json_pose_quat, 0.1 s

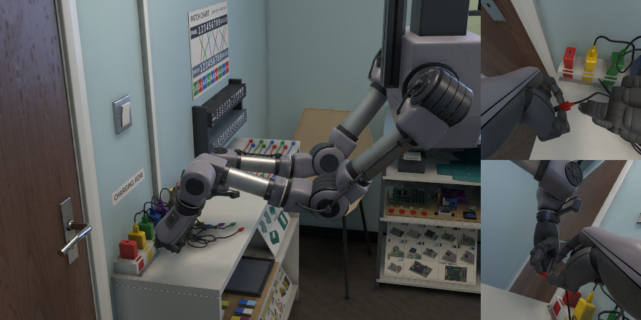R 630 73 124, 29 75 -59, 28 53 80, 7, tips 21 28 125, 22 66 126, 5 34 76, -11 32 67, -26 33 61. L 637 125 80, -15 -45 -88, -86 -38 34, 4, tips 16 -32 108, 22 -57 110, 5 -45 62, -12 -43 56, -28 -40 51. Base. Camera 387 1445 785, 6 -94 -34, -100 -6 -3
{"right": {"position": [0.630, 0.073, 0.124], "rotation": [0.065, 0.195, 0.871, 0.446], "gripper": 0.007, "thumb": [0.021, 0.028, 0.125], "index": [0.022, 0.066, 0.126], "middle": [0.005, 0.034, 0.076], "ring": [-0.011, 0.032, 0.067], "little": [-0.026, 0.033, 0.061]}, "left": {"position": [0.637, 0.125, 0.080], "rotation": [0.238, 0.829, -0.503, 0.054], "gripper": 0.004, "thumb": [0.016, -0.032, 0.108], "index": [0.022, -0.057, 0.110], "middle": [0.005, -0.045, 0.062], "ring": [-0.012, -0.043, 0.056], "little": [-0.028, -0.040, 0.051]}, "base": [0.000, 0.000, 0.000]}

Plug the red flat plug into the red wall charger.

{"right": {"position": [0.632, 0.076, 0.120], "rotation": [0.058, 0.201, 0.868, 0.450], "middle": [0.005, 0.034, 0.077], "ring": [-0.010, 0.032, 0.068]}, "left": {"gripper": 0.001, "thumb": [0.018, -0.039, 0.106], "index": [0.022, -0.050, 0.106], "little": [-0.027, -0.040, 0.051]}}
